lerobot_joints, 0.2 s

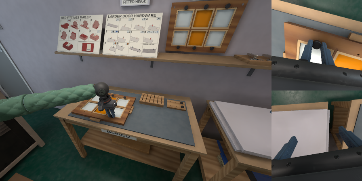R joints -59 85 81 126 101 -109 33, 484 -560 286, 0 0 -100, 0 100 0, 110. L joints 73 60 -80 124 86 -83 53, 620 225 51, -3 -17 -99, 17 97 -17, 23. Torso joints 445. Base. Head 6 32. Camera 146 8 565, 84 9 -54, 10 -99 0
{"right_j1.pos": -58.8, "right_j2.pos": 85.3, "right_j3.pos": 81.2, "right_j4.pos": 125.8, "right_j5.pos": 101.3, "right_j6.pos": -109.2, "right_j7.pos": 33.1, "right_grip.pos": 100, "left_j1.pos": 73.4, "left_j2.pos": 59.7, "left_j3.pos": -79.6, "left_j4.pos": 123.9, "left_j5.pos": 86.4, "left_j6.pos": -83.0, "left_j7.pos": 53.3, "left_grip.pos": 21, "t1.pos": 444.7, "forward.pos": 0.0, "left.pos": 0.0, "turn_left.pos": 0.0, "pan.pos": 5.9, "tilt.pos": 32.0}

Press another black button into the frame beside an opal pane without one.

{"right_j1.pos": -58.7, "right_j2.pos": 85.4, "right_j3.pos": 81.2, "right_j4.pos": 125.7, "right_j5.pos": 101.4, "right_j6.pos": -109.3, "right_j7.pos": 33.2, "right_grip.pos": 100, "left_j1.pos": 75.8, "left_j2.pos": 57.4, "left_j3.pos": -82.3, "left_j4.pos": 124.5, "left_j5.pos": 82.8, "left_j6.pos": -87.7, "left_j7.pos": 56.8, "left_grip.pos": 0, "t1.pos": 443.5, "forward.pos": 0.0, "left.pos": 0.1, "turn_left.pos": 0.0, "pan.pos": 5.9, "tilt.pos": 32.0}
